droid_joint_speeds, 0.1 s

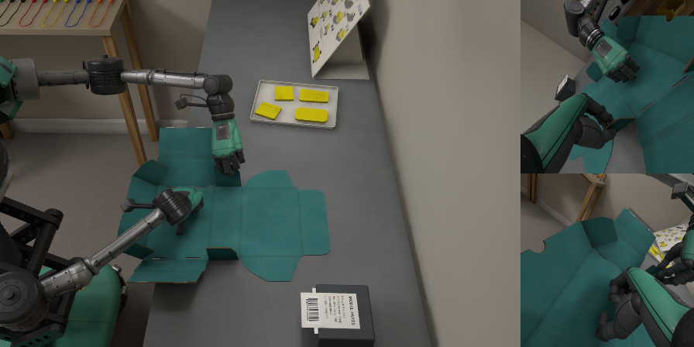R joints 82 26 -73 75 101 -66 -49, 557 3 0, -1 5 -100, 1 100 5, 8, tips 16 17 107, 20 35 72, 6 44 74, -10 40 66, -21 39 59. L joints 88 25 -62 52 98 -77 -71, 666 122 60, 18 0 -98, -3 100 -1, 0, tips 15 -37 125, 24 -52 126, 6 -53 125, -10 -40 66, -22 -39 60. Torso joints 199. Base. Camera 786 -731 973, -3 68 -73, 100 3 -1

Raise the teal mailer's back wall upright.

[0.00, 0.00, 0.00, 0.01, 0.00, 0.00, 0.00, 0.91, 0.000, 0.000, 0.000, 0.000, 0.000, 0.000, 0.000, 0.000, 0.000, 0.000, 0.000, 0.000, 0.000, 0.000, 0.000, 0.00, 0.01, 0.00, 0.01, 0.00, 0.00, 0.00, 1.00, 0.010, -0.063, -0.038, -0.011, 0.036, -0.016, -0.001, 0.033, -0.015, 0.000, 0.000, 0.000, 0.000, 0.000, 0.000, 0.000, 0.000, 0.000, 0.00]
